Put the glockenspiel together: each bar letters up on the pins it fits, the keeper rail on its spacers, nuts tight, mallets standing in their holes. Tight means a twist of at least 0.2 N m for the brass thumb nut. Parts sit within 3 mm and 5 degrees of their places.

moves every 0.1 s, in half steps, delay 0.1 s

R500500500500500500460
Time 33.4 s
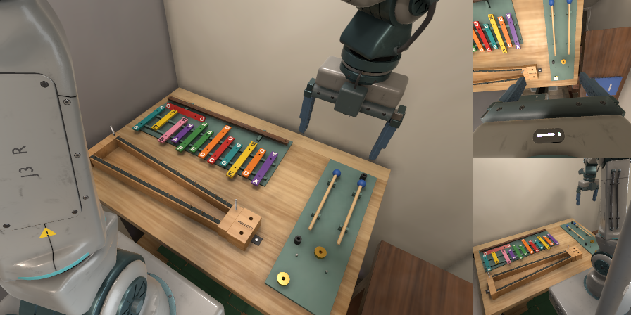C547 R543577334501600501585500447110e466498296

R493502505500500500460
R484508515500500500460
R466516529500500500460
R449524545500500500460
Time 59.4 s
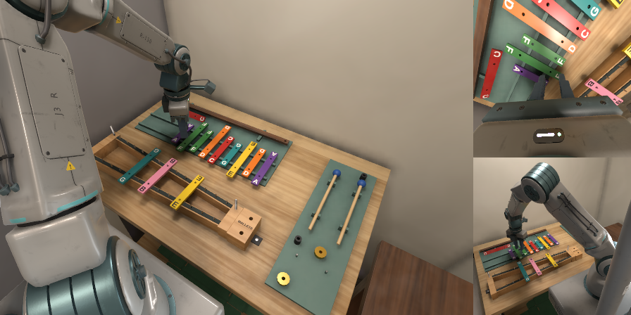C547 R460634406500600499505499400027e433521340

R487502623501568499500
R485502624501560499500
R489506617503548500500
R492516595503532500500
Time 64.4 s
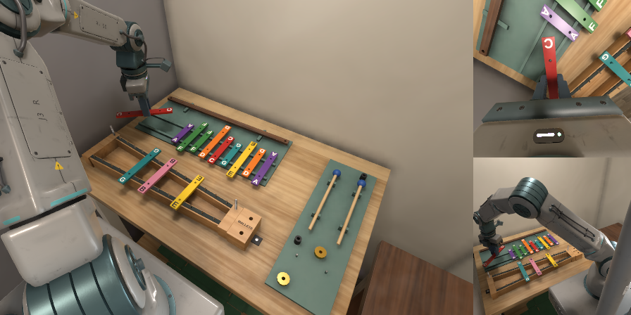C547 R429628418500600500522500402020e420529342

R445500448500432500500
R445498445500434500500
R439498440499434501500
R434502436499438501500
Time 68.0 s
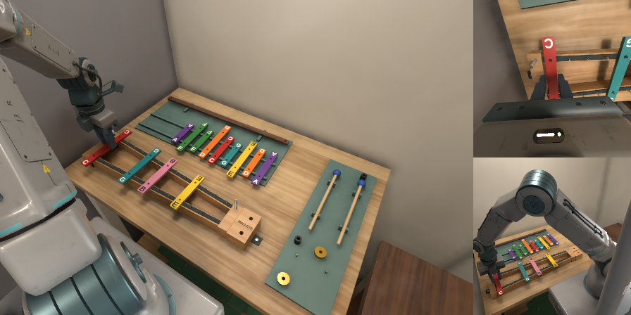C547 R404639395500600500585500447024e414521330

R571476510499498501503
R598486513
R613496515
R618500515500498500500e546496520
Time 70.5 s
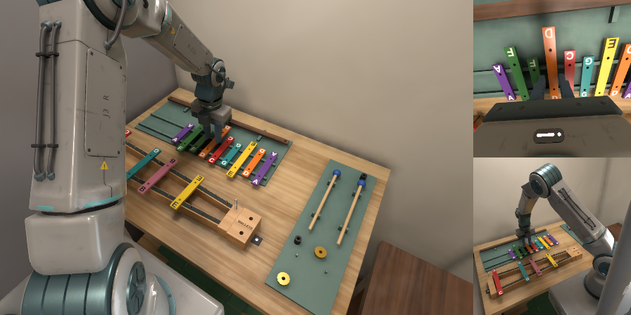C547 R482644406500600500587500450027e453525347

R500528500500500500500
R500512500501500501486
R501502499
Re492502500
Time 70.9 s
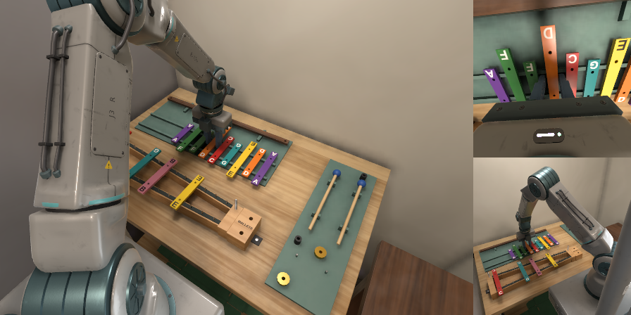C547 R482649406499600500587500450020e454528350

hold
R500498500
R500486500
R500470500
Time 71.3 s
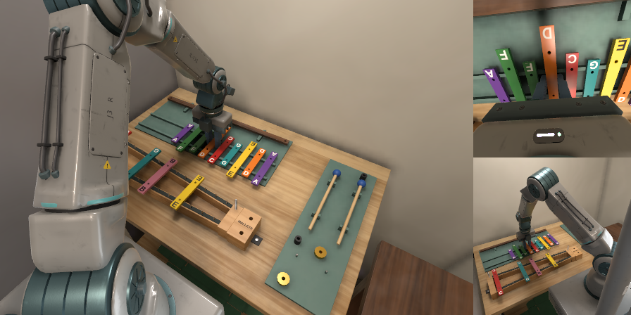C547 R482648406499600500587500450020e453529350

R494446497
R483430495
R445442486
R408466477499502499500
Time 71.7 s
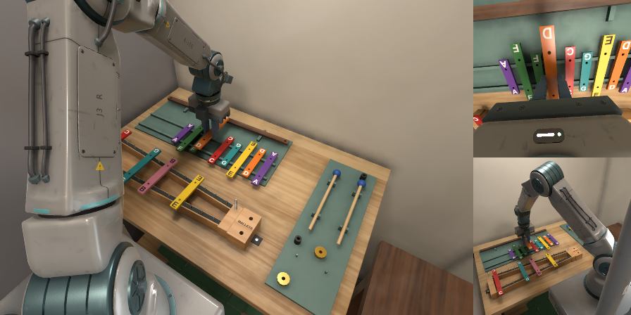C547 R479637405499600500586501450020e451523345

R387486474
R382494469
R382498469500502500500
R381500471
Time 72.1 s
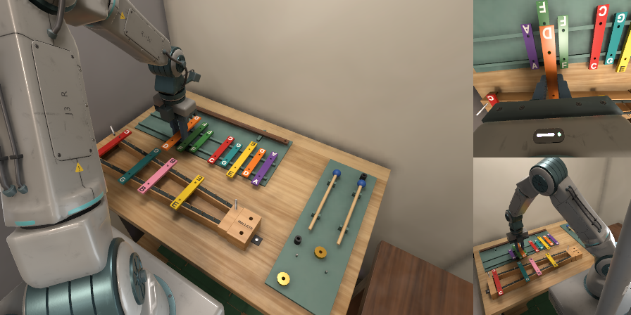C547 R455634399500600500586500449020e440517337

R381500471500502500500
R384500471500502500500
R385498469
R389500471500502500500e446500470
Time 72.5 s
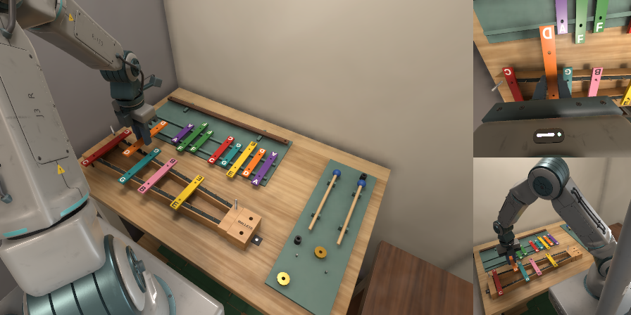C547 R430634392500600500585500447020e429515330

R405504477
R425508481
R457512488
R480516495
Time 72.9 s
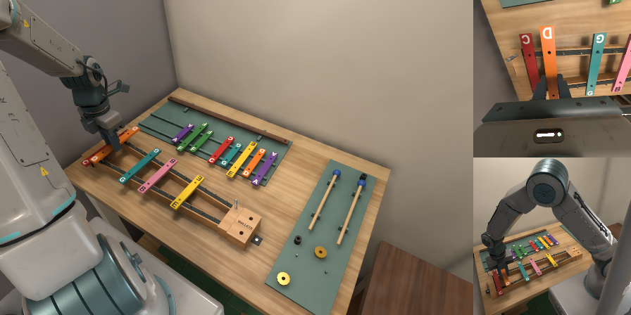C547 R411635387500600500585500447020e419515325

R493516499
R500510500
R501504499
hold
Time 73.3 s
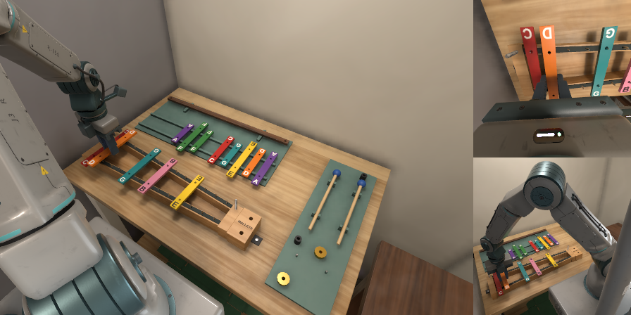C547 R409638387500600500585500447020e417517326

hold
R500500500
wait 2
R501500501
R501504501
R501508501
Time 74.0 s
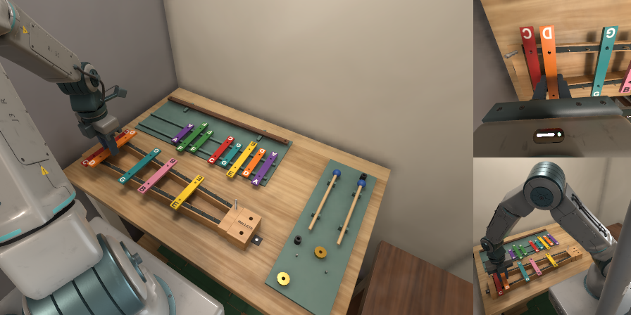C547 R409638387500600500585500447020e417517326

R500510500
R500510500
R501510499
R501512499
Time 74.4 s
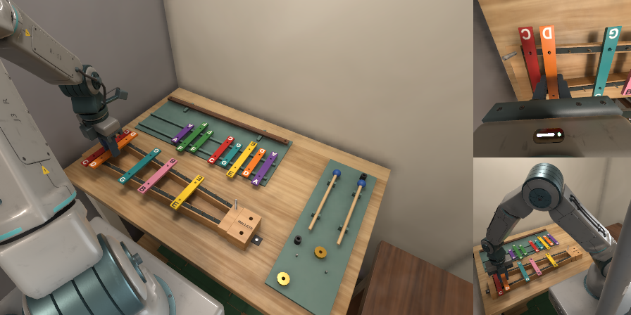C547 R409640387500600500585500447020e417518327

R500512500
hold
hold
R500500500
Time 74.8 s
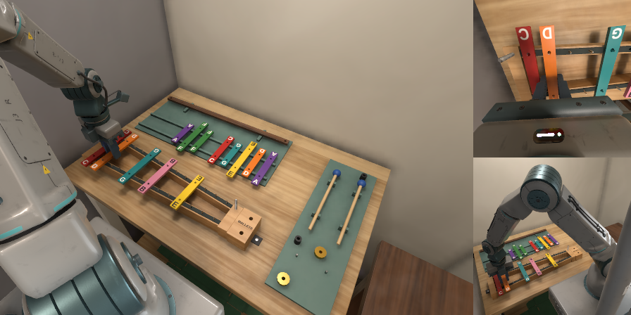C547 R410642387500600500585500447020e416519328

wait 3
R500500500500500500510
R500500500500500500504
hold
hold
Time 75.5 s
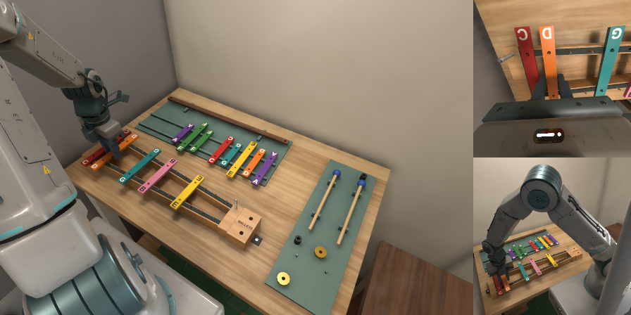C547 R410642387500600500585500447024e416519328

R500498500
R500486500
R506474500
R531462498
R562460499501500501503
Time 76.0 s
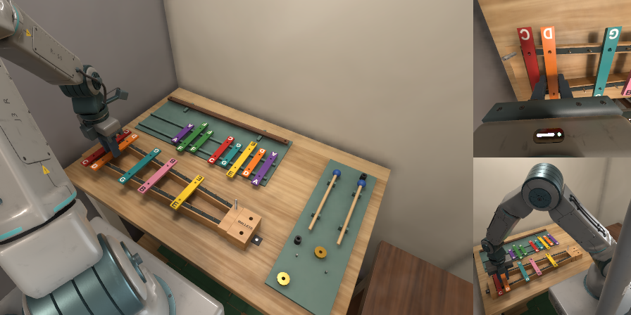C547 R410639387500600500585500447024e417517327

R595472502
R615490501500498500500
R623500500
R626500500
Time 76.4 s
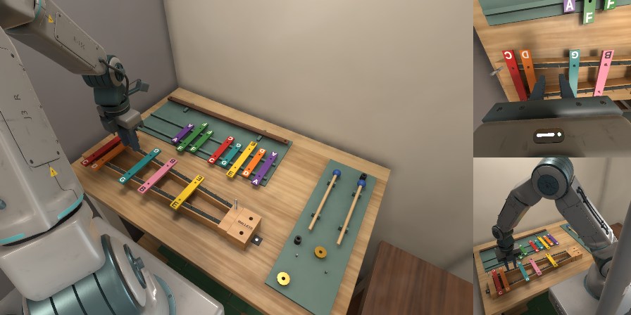C547 R428633387500600500585501447027e428512326

R626500500500498500500
R626500500
R626500500
R626500500e549508520
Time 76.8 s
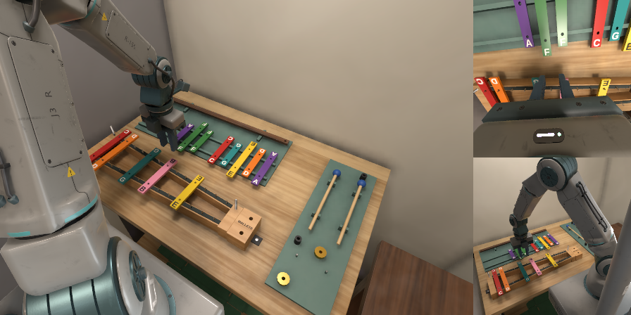C547 R455634388499600500586501448027e440511329

R625500502500498500500
R625500502
R623500500
R615502501
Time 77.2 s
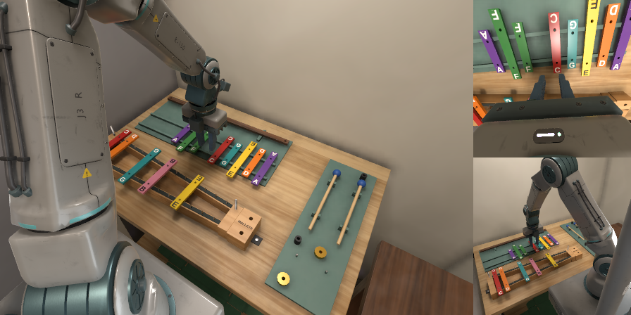C547 R482634388499600500586501449027e452513334

R594516501
R568528499
R535532500
R511526499
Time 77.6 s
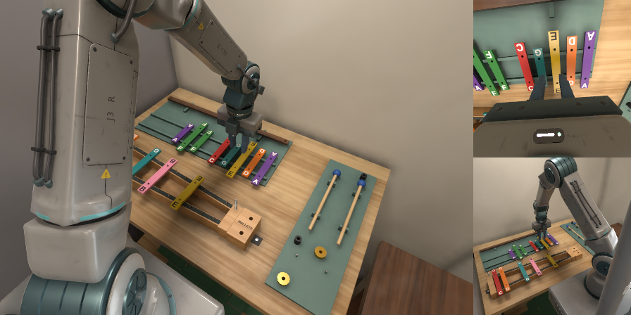C547 R503637388499600500586500449027e464518338

R500516500
R500506500500498500500
hold
hold
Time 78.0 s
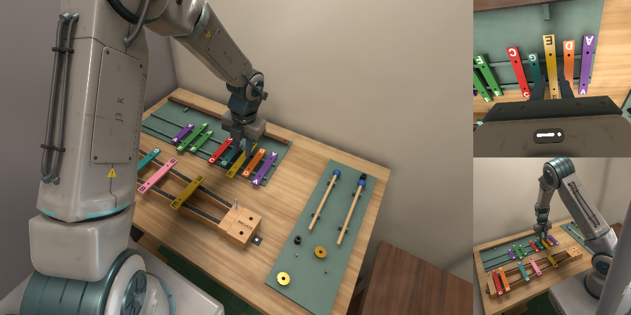C547 R505641389500600500586500450027e465520341

R499502501
R500512500
R501522501500500497500
R501534501
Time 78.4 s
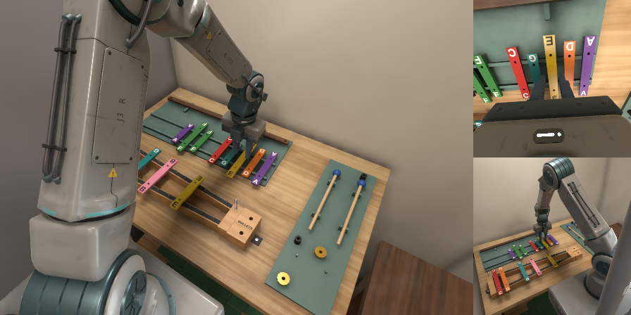C547 R505642389500600500587500450027e466520341

R500538500
R501528499
R501510499501500501486
hold
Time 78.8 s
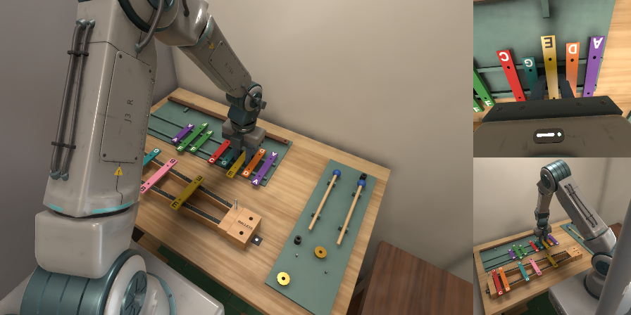C547 R505649389501600500587499450027e467524344

R500500500500500500500
hold
R499498501
R500486500
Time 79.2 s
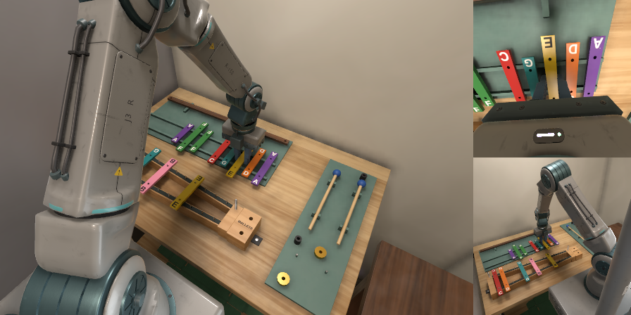C547 R505649389501600500587499450020e467524344

R500470500
R496446499
R486430498
R446440497e453464466
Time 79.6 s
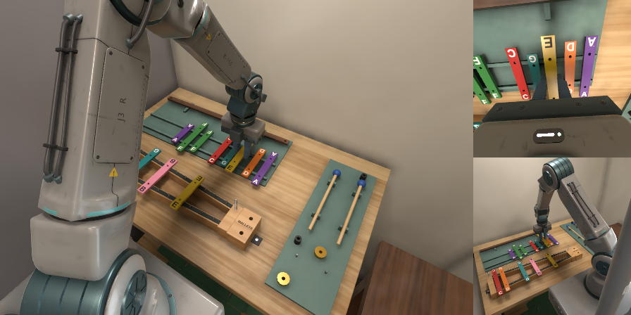C547 R504640389501600500587500450020e465521341

R406464497
R384486495
R382496494500502500500
R381498495
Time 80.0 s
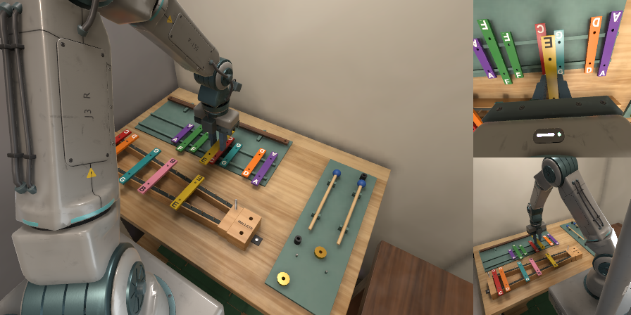C547 R484634388501600500587500450020e454514334

R378498495499502501500
R378500495
R379500494500502500500
R379500494500502500500
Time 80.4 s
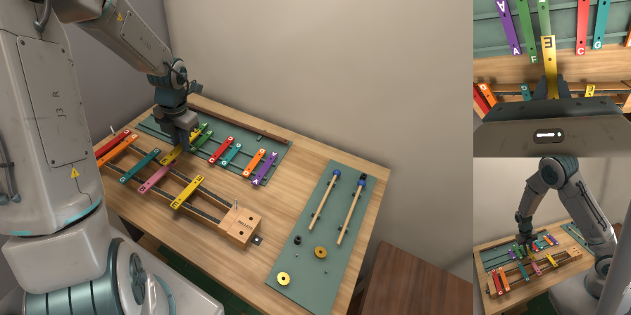C547 R458634386500600500586500449020e442511329

R379500494500502500500
R382500496500502500500e441504482
R388500496e444506485
R404502497e456508490
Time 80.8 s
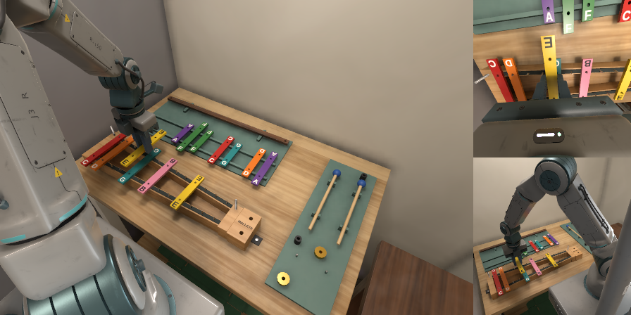C547 R432634385501600500585499447020e430511325

R425506497e466510493
R455514497
R479518500
R494514500
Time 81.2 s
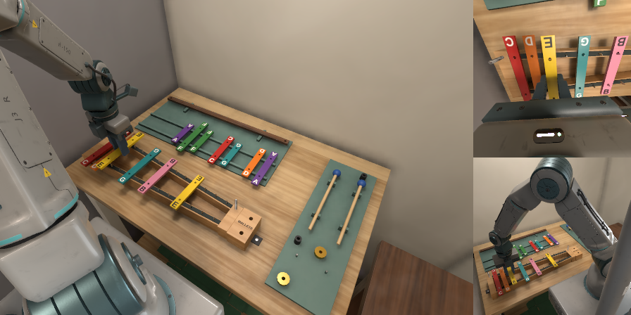C547 R418636384501600500585499447020e422513324

R500508500
R501504499500502500500
R500504500
R500502500
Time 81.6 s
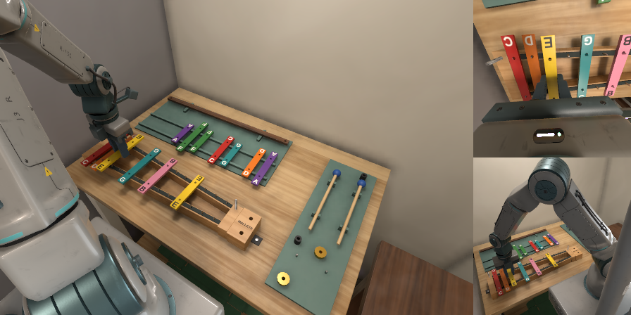C547 R418638384500600500584500446020e421514325

hold
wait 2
R501502501500498503500
R501506501
R503510500
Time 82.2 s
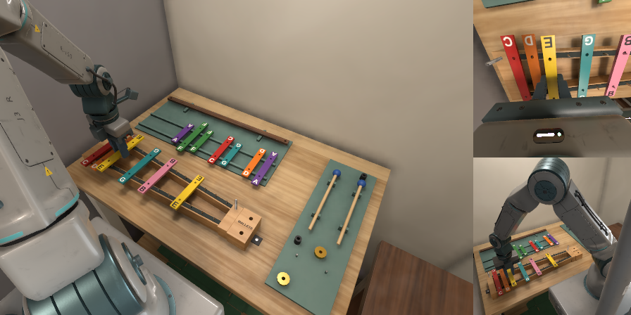C547 R418638384500600500585500447020e422514325

R500512500
R500510500
R500510500
R500510497
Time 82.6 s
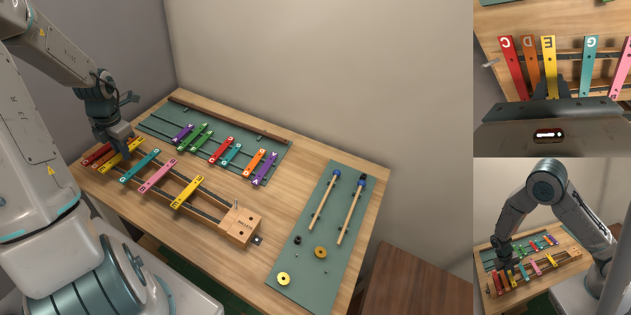C547 R418640385499600500585501447020e422515327

R500508500
hold
R500500500
hold
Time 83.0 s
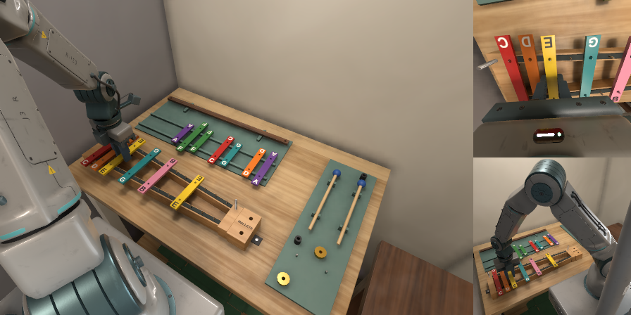C547 R418642385499600500585501447020e421516328

R500500500500500500510
R500500500500500500504
hold
hold
hold
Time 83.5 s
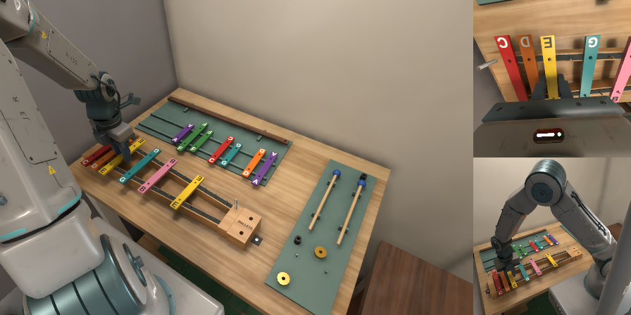C547 R418642385499600500585501447024e421516328

R501490499
R503476500
R519464512
R544458526500500500503
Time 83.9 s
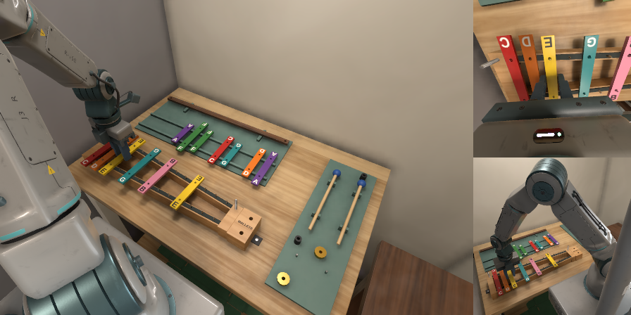C547 R418640384499600500585501447024e422515326

R575470546
R597488557500498500500
R605500565
R608502565500496500500
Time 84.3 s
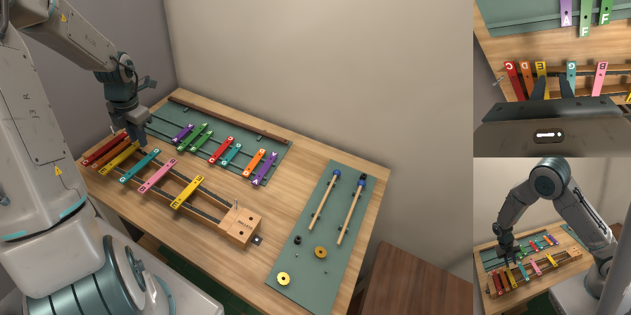C547 R432634393499600500585501448027e429514330

R607500564
R602500562e539532549
R585512552500498500500
R564524539
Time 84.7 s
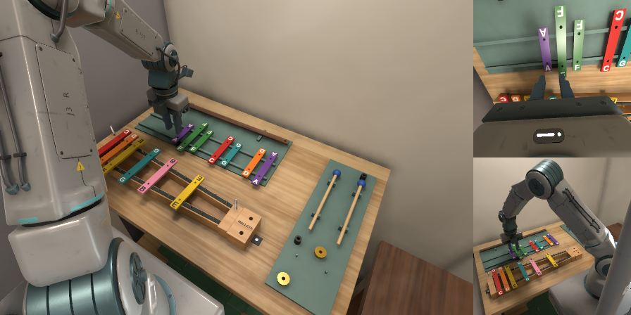C547 R455634407499600500586501449027e439520341

R539530522
R516528509501500499500
R501518501
R499510499
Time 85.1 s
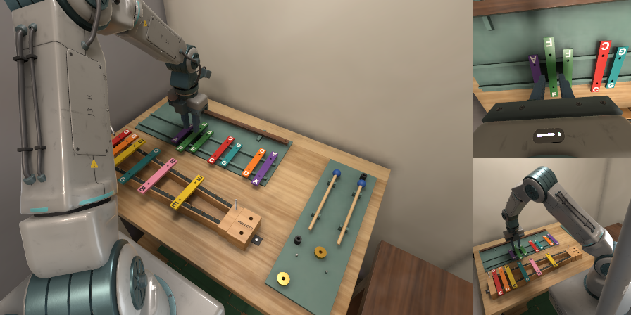C547 R464639413500600500587500450027e443526347

hold
hold
hold
R500510500
R500524500
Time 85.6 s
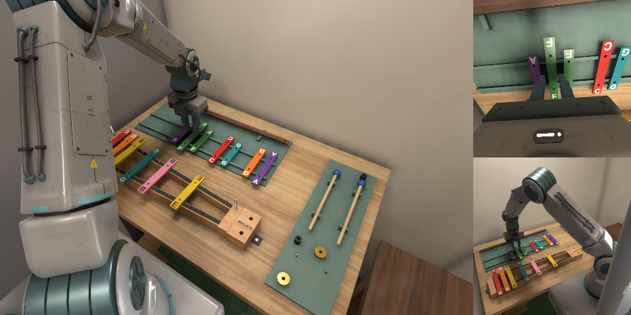C547 R464641413500600500587500450027e443527348

R500536500
R500538500
R501526499
R500512500500502500486
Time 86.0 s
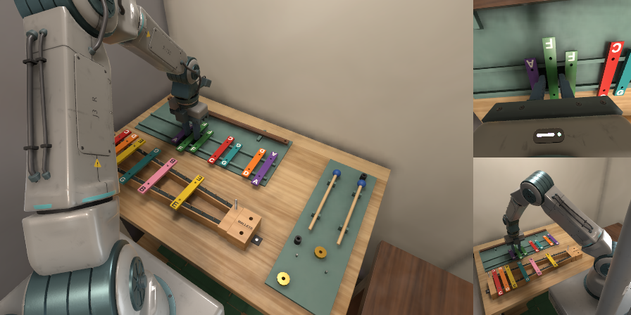C547 R464647413500600500587500450027e444530351

hold
R500500500
hold
R500498500
R500486500
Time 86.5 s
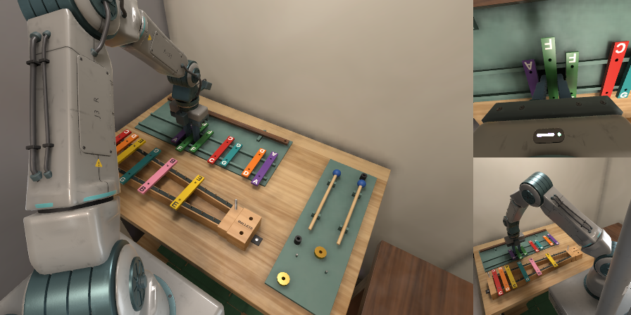C547 R464649413500600500586500449020e444531351

R499470499
R494444495
R485426487
R455440460
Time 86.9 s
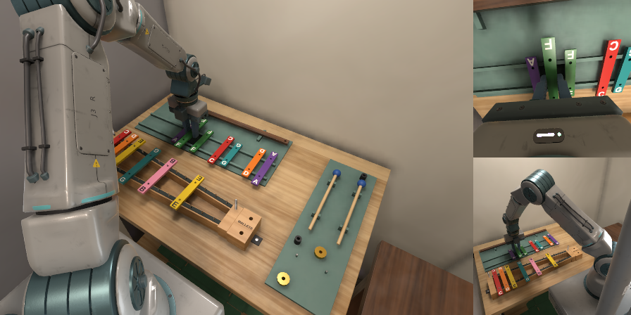C547 R464642413500600500586500449020e443527348

R423468433
R404486422499502499500
R404494419499504499500e450464439
R406500419500504500500e453470442
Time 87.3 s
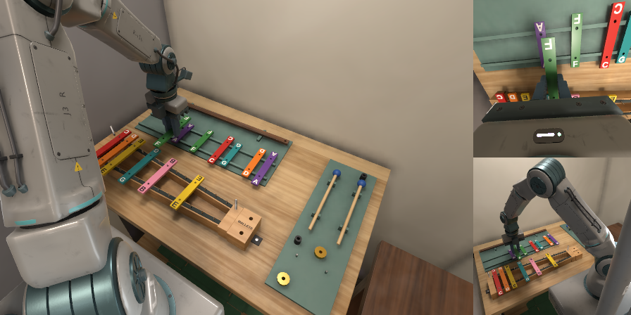C547 R449634401500600500586500449020e437517336

R408500423
R421502435500502500500
R439506448
R461514468
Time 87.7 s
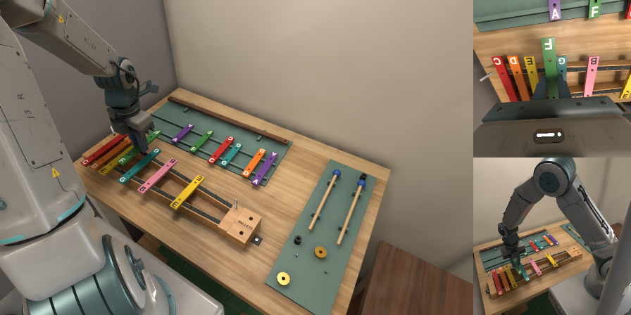C547 R430634384500600501585500447020e428511324

R482518484
R494516495
R499510499
hold
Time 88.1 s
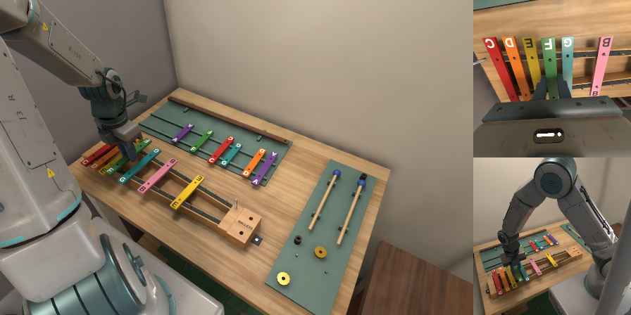C547 R425637380500600500584500447020e426511323

R500502500
hold
hold
hold
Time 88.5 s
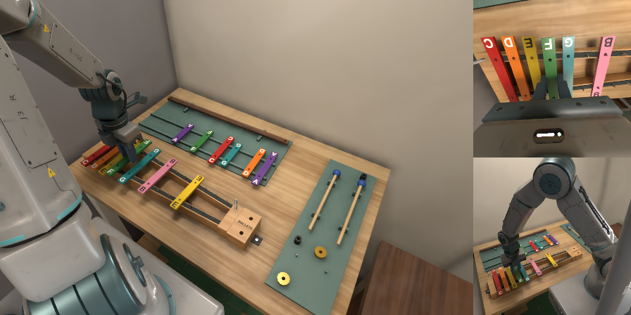C547 R425638380500600500585500447020e425512323

R501502499
R501504499499500501500
R501508501
R501510501
R500510500
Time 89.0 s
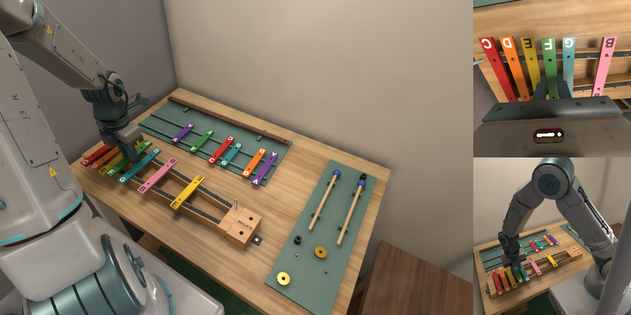C547 R425639380500600500585500447020e426512324

R499510499
R500510500
R500512500
hold
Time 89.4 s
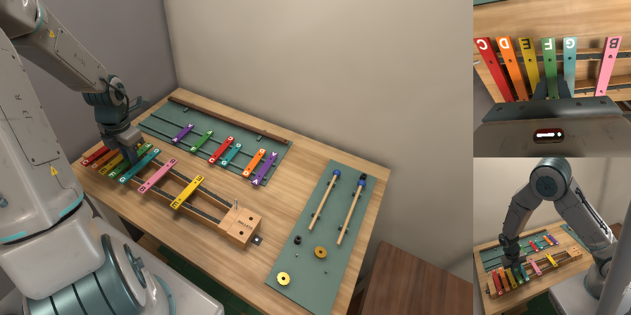C547 R425642380500600500585500447020e425513326

hold
hold
R500502500500500500510
R500502500500500500504
hold
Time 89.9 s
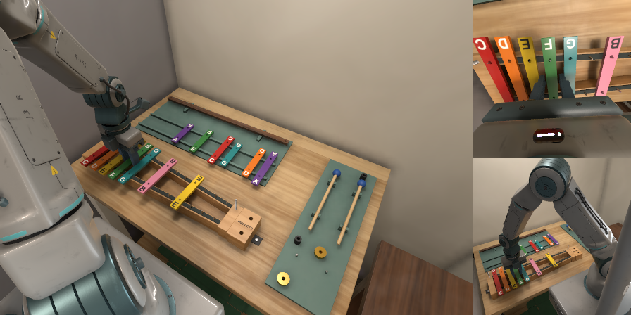C547 R425642380500600500584500447029e425514327

hold
R501494499
R503482500
R513468501
